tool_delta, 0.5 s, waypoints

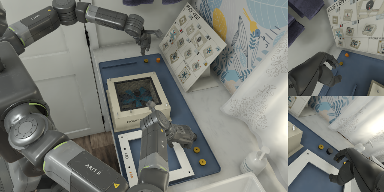R 151 764 457, 6 100 2, 96 -7 27, 48, tips 15 16 124, 24 78 125, 6 78 125, -10 41 66, -21 39 60. L 16 674 928, 0 100 0, -32 0 -95, 28, tips 15 -25 124, 24 -68 125, 6 -68 125, -10 -40 66, -21 -40 59. Base. Camera 822, 1 74 68, 100 -2 0

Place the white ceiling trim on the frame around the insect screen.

R500501499t500500500i500500500m500500500r500500500l499500500 L486425496502500501501t500501500i500500500m500500500r500500500l500501501 B500500500
